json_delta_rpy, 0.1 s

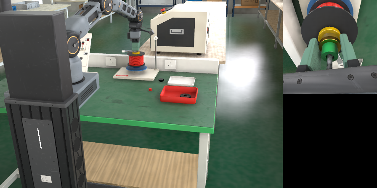R 645 -171 180, 1 0 -100, -99 -14 -1, 37. Base. Camera -1170 -646 651, 90 22 -38, 23 -97 -2

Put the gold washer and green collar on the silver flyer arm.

{"arm": {"position": {"x": 0.1, "y": 0.0, "z": -0.7}, "grip": 0.57}}
